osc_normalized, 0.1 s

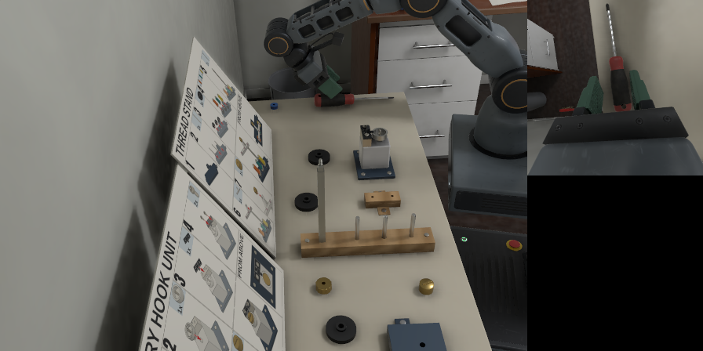R 484 -2 56, -64 -17 -75, -25 97 0, 44. Base. Camera 289 1244 807, 24 -74 -63, -97 -24 -8

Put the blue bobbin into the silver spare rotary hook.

[0.044, 0.006, 0.039, 0.001, 0.000, 0.162, 0.34, 0.000, 0.000, 0.000]
